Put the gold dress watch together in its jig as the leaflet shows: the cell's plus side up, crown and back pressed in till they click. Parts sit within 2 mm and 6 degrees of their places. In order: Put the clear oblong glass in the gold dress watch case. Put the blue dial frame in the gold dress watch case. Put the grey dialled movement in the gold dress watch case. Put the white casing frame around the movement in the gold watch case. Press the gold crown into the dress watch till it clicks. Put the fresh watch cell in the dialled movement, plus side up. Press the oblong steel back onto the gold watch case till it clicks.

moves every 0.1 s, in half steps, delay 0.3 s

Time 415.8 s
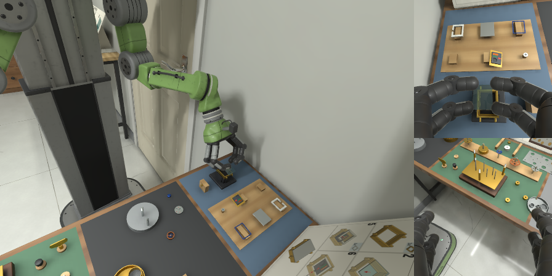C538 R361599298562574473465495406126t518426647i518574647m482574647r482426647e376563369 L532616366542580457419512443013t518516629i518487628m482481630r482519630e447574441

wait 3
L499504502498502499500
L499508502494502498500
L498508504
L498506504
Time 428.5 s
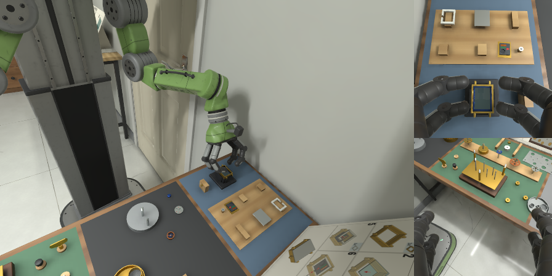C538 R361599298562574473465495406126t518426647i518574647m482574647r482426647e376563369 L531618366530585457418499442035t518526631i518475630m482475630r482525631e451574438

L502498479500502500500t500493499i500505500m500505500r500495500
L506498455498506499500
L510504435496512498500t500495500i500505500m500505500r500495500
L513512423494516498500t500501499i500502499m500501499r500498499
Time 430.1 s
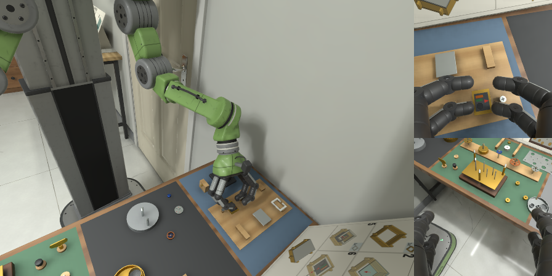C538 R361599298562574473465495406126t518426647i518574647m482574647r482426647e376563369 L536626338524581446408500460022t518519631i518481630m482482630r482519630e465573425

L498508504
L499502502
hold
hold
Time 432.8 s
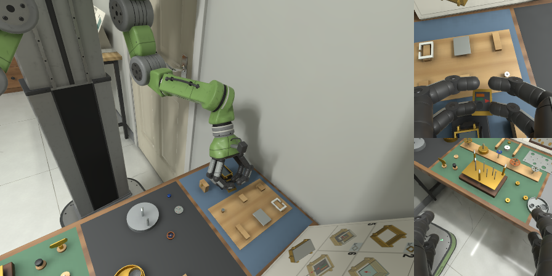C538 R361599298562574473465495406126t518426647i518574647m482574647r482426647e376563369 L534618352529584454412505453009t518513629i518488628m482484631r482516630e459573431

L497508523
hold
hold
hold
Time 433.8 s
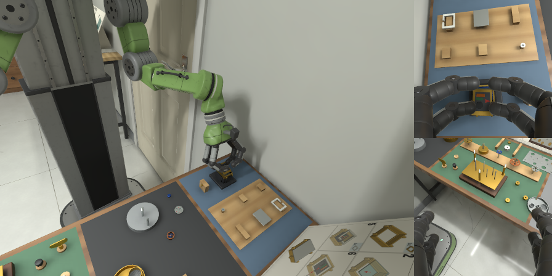C538 R361599298562574473465495406126t518426647i518574647m482574647r482426647e376563369 L531618365535586464416512447009t518513629i518488628m482484630r482516630e451573438

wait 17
L501502503488496493500
L501504503477494488500
L498502504477496488500t500498500i500502499m500504499r500496499
L498504506485498489500i500502500
L497502503492500492500t500501502i500498502m500497502r500503502
L496502500494500498500t500500501i500501501m500500501r500500501
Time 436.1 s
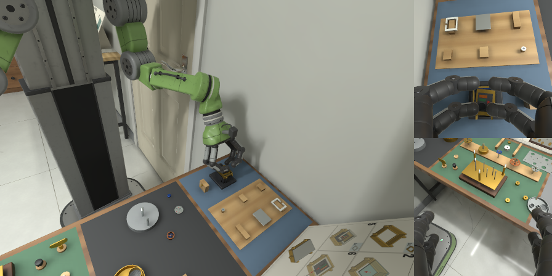C538 R361599298562574473465495406126t518426647i518574647m482574647r482426647e376563369 L532618365540581457418511444009t518513629i518488628m482488628r482512628e448573441

L500502500492498503500t500500502i500499502m500499503r500501503
L504504502492498509500t500499500i500501500m500501500r500499500
L503504503491498511500t500499500i500500501m500500501r500500501
L503504503491498511500
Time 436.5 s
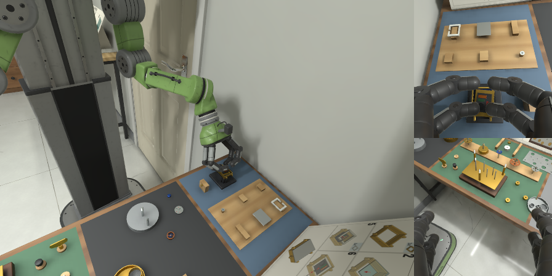C538 R361599298562574473465495406126t518426647i518574647m482574647r482426647e376563369 L531619365544576452419510442008t518513630i518488629m482488629r482512629e444573444

L503504503494498508500
Lt500503500i500497500m500496500r500504501
L502504501t500509501i500491500m500489501r500511501
Lt500510501i500490500m500485501r500514501
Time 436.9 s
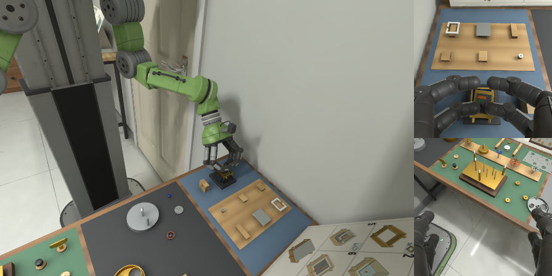C538 R361599298562574473465495406126t518426647i518574647m482574647r482426647e376563369 L532619365539575447420500441007t518512630i518489630m482489630r482511630e444574443

Lt500507500m500486501r500514501
Lm500495500r500511501
Lm500501500
Lm500504500r500498500
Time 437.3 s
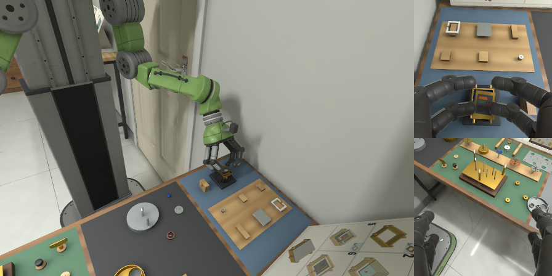C538 R361599298562574473465495406126t518426647i518574647m482574647r482426647e376563369 L532620365538575447420498440021t518519631i518482630m482481630r482518629e445574442

L497494501r500495500
L499488502
L499484502r500497500
L499484502
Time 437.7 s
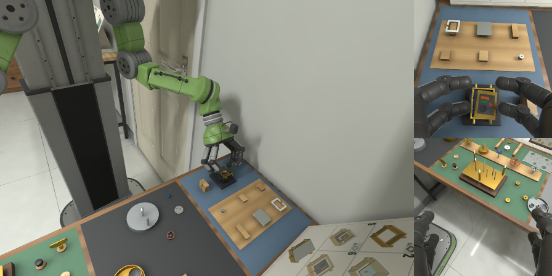C538 R361599298562574473465495406126t518426647i518574647m482574647r482426647e376563369 L532620365538576447420498440028t518522630i518478631m482477630r482527630e445574442

L500490500
hold
hold
hold
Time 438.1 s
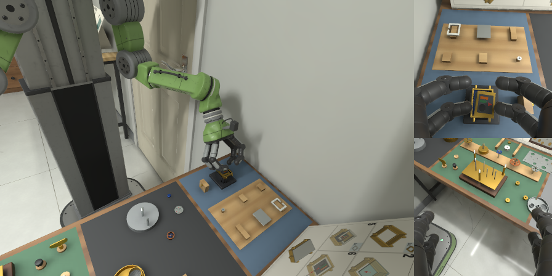C538 R361599298562574473465495406126t518426647i518574647m482574647r482426647e376563369 L532617365538576447420499440028t518522630i518478631m482478630r482522630e445573443

L495502502499514497500i500501500
L488504502498524495500t500498499i500504499m500504499r500496499
L492508503499516497500t500498500i500502500m500502500r500498500
L497510503t500499500
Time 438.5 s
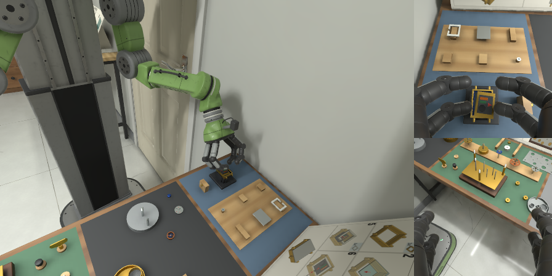C538 R361599298562574473465495406126t518426647i518574647m482574647r482426647e376563369 L532617365538575446419499441028t518522630i518478631m482479630r482522630e445573442

L499508502500502500500t500497499i500504498m500504498r500496498
L500506500t500501500i500501500m500501500r500499500
L502504501t500498500i500504499m500504499r500497499
Lt500500501i500498501m500498501r500501501
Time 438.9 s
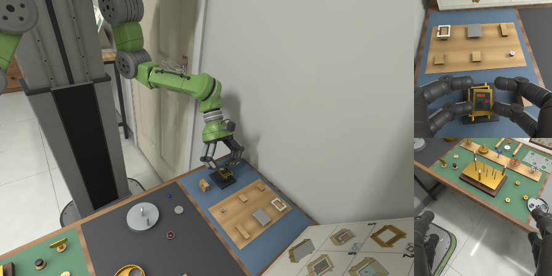C538 R361599298562574473465495406126t518426647i518574647m482574647r482426647e376563369 L530619365533575442413500450024t518520630i518481630m482481630r482520630e444573442

Lr500501501
Lt500498500i500502501m500501501r500499501
Lt500495500i500504501m500504501r500496501
Lt500495500i500505500
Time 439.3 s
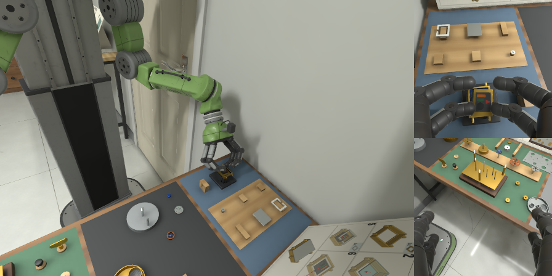C538 R361599298562574473465495406126t518426647i518574647m482574647r482426647e376563369 L530620365533575442413500450020t518519630i518483630m482483630r482518630e445574442

Lt500499500i500501499m500501499r500499499
Lt500499499i500504498m500504498r500496498
Lt500499499i500504498m500505497r500495497
Lt500498499
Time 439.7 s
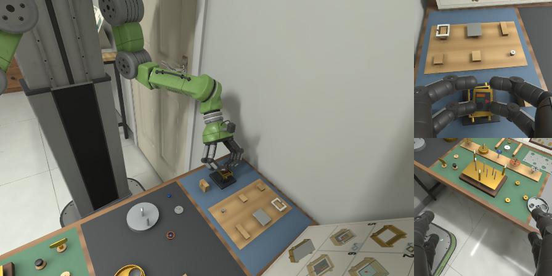C538 R361599298562574473465495406126t518426647i518574647m482574647r482426647e376563369 L530620365533575442413500450013t518514630i518486631m482484631r482516631e445574442

hold
hold
hold
L499494502r500495498
L499490502
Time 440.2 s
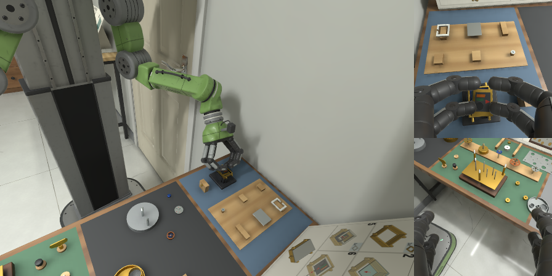C538 R361599298562574473465495406126t518426647i518574647m482574647r482426647e376563369 L530620365533575442413500450008t518513629i518490629m482484630r482516630e445574442

L502492501507496499500
L504494500514492497500
L503496499516492498500
L503496499518492499500
L504496500518492499500
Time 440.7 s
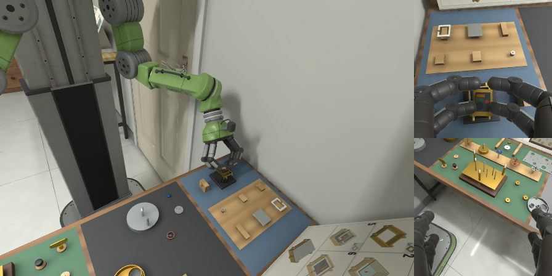C538 R361599298562574473465495406126t518426647i518574647m482574647r482426647e376563369 L531618365534576444414501449007t518513629i518490629m482484630r482516630e445573442

L504496500515494500500
L502498501511496500500
hold
hold
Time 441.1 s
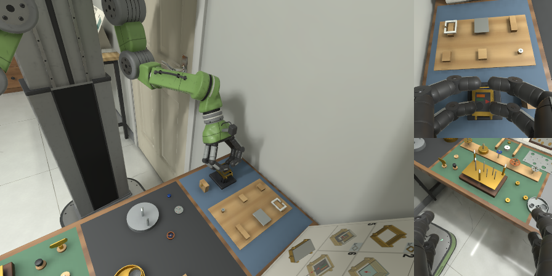C538 R361599298562574473465495406126t518426647i518574647m482574647r482426647e376563369 L532618365538582457417510445007t518513629i518490629m482484630r482516630e448573441

hold
hold
hold
hold
L499504502496500498500
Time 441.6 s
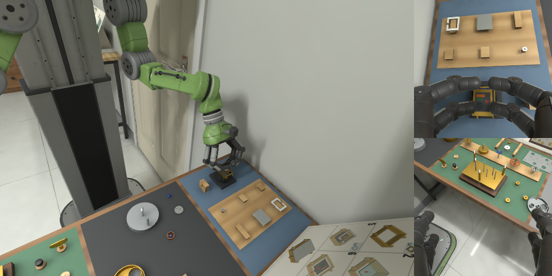C538 R361599298562574473465495406126t518426647i518574647m482574647r482426647e376563369 L532618365539584461418512444007t518513629i518490629m482484630r482516630e450573440

L499508502495498496500
L499508502
hold
L498502499
L499502497499500502500
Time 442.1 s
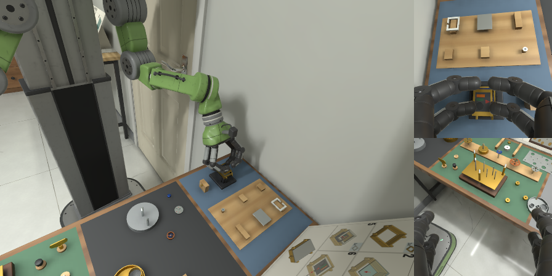C538 R361599298562574473465495406126t518426647i518574647m482574647r482426647e376563369 L532619365540582460419512443007t518513629i518490629m482484630r482516630e449573440

L500502500496498505500
L501502503492498509500
L502504505490498513500
L503504503493498512500
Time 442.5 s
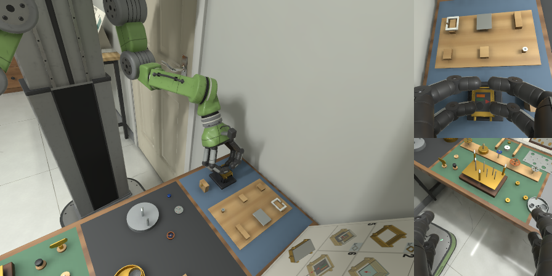C538 R361599298562574473465495406126t518426647i518574647m482574647r482426647e376563369 L532620364540582460419512443007t518513629i518490629m482484630r482516630e449573440

L504504502495498507500
hold
Lt500502500i500498500m500503498r500497498
Lt500506501i500493501m500498499r500502499
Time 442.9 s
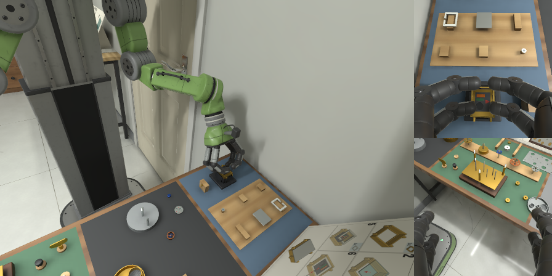C538 R361599298562574473465495406126t518426647i518574647m482574647r482426647e376563369 L532620365534583456419502441007t518513629i518490629m482484630r482516631e450573439

Lt500508501i500489502m500495500r500505500
Lm500494501r500506501
Lr500504501
hold
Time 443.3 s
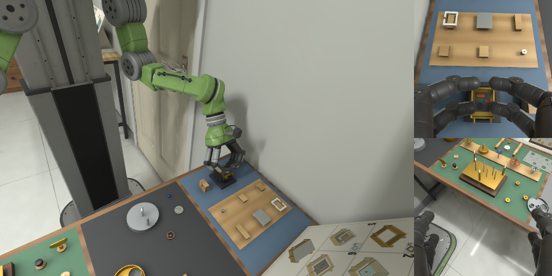C538 R361599298562574473465495406126t518426647i518574647m482574647r482426647e376563369 L532621365534583455420501440012t518515629i518488629m482484630r482516630e450573439

hold
hold
L499494502
L499488502
L499484502
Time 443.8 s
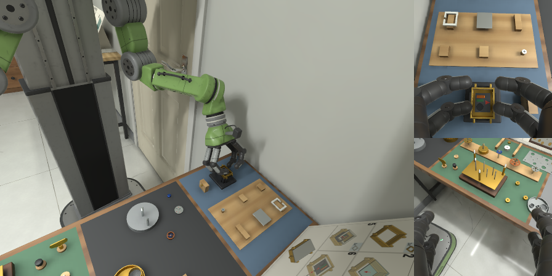C538 R361599298562574473465495406126t518426647i518574647m482574647r482426647e376563369 L532621365534583455420501440027t518521630i518479630m482478631r482521631e450573439

L500484500
L500490500
hold
hold
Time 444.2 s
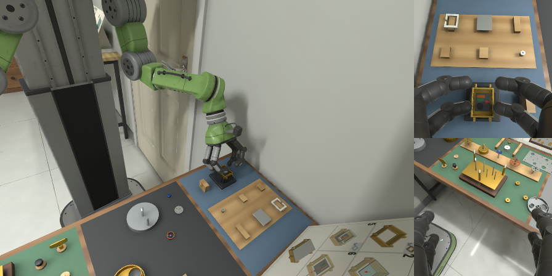C538 R361599298562574473465495406126t518426647i518574647m482574647r482426647e376563369 L532619365534583455420501440027t518521630i518479630m482478631r482521631e450573439

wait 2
L524498489t500501501i500499501m500499500r500501500
L550496473i500499501
L570498462501502503500t500501500i500499500
L582504454503502503500
